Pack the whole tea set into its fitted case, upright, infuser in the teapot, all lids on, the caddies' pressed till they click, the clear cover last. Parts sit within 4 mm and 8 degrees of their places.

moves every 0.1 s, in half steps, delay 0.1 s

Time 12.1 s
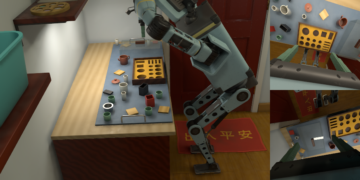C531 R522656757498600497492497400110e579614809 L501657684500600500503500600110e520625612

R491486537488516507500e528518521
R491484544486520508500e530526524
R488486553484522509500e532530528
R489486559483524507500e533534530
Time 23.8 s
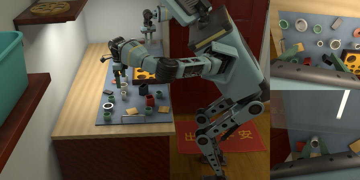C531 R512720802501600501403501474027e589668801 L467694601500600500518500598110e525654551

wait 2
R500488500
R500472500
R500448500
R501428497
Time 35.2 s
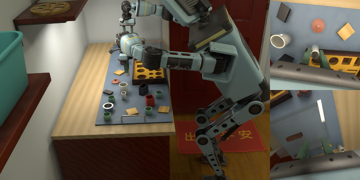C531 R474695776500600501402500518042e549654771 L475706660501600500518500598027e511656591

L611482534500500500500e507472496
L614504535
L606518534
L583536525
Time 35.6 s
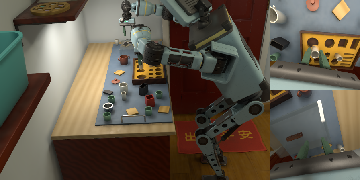C531 R474695776500600501402500518042e549654771 L497700667500600500518500598027e512650590

L553546516
R500500500 L526540509
L509526504
L501512502
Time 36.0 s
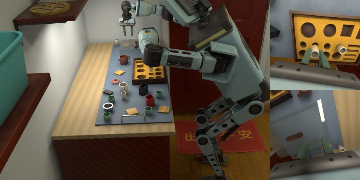C531 R474695776500600501402500518042e549654771 L510708671500600500518500598027e511653593

L500504500
hold
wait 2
L500502500
L498508501
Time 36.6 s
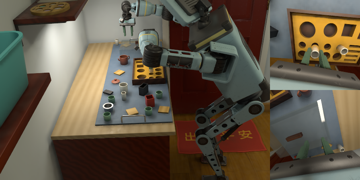C531 R474695776500600501402500518042e549654771 L510710671501600500518500598027e511654593

L497512499
L499512498
L500510500
L500510500
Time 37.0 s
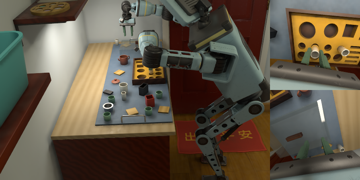C531 R474695776500600501402500518042e549654771 L510711671501600500518500598027e511656592

L500512500
L500512500
L500512500e500500500
L500512500e500500500
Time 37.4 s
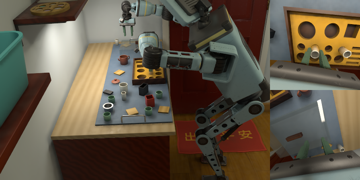C531 R474695776500600501402500518042e549654771 L510714671501600500518499598027e510657593

L500510500e500500500
L500510500
L500512500
L500510500
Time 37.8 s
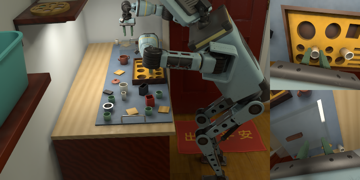C531 R474695776500600501402500518042e549654771 L510716671500600501518499598027e510657593

L500504500
hold
hold
L500500500
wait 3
L500500500500500500515
hold
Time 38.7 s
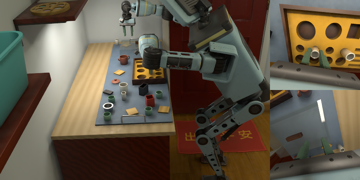C531 R474695776500600501402500518042e549654771 L510717671500600500518500598027e510658593

hold
hold
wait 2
R497504483500500500538 L499486498
R494508464 L500466496
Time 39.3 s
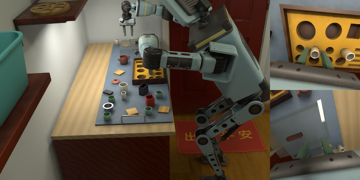C531 R474695776500600501402500518042e549654771 L510717671501600500518500598042e510658593

R487514441 L502442483
R483518420 L506426467
R477522398 L508428433
R475526383 L511440402e525470406
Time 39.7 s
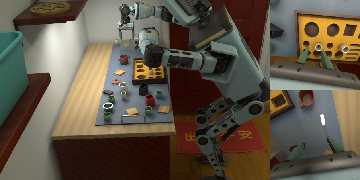C531 R471698761500600501402500518080e547655768 L511704665500600500518500598042e511652589

R475530379 L514458382e534482385
R476532385 L515472377e541498381
R479532406 L516482374e550508380
R486532430 L516484374e559514382
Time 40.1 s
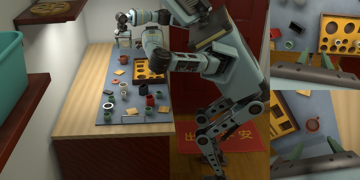C531 R466705736500600502402500518080e540657757 L514696640500600501518499598042e518649566

R492526457 L516482374e570516385
R495520480 L514484375
R497510495 L514488386
L513496401
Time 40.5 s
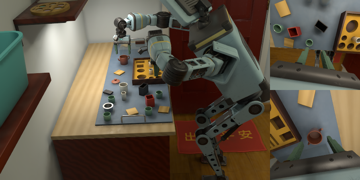C531 R464710728500600502402500518080e537660751 L517692613500600501518499598042e533652542

L510506428
L506514453500500500500
L502512478
hold
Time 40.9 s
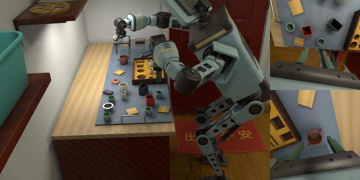C531 R464710728500600501402500518080e537660751 L518693600500600501518499598042e545658529

hold
hold
hold
R502514499500502500500
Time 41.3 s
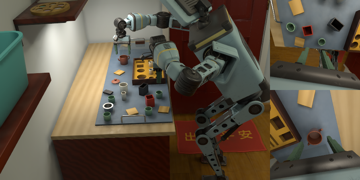C531 R464710728500600501402500518080e537660751 L518694599500600500518500598042e546659529

R503528498
R502540499500502500500
R500540500
R500532500
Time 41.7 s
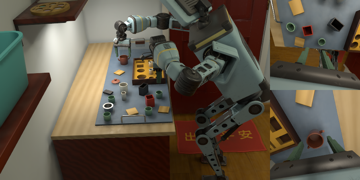C531 R464716728500600501402500519080e537663752 L518694599500600500518500598042e546659529

R500518500
hold
R500502500
hold
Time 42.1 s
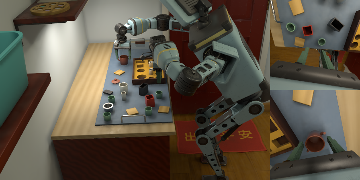C531 R464720728500600501402500519080e537665753 L518694599500600500518500598042e546659529

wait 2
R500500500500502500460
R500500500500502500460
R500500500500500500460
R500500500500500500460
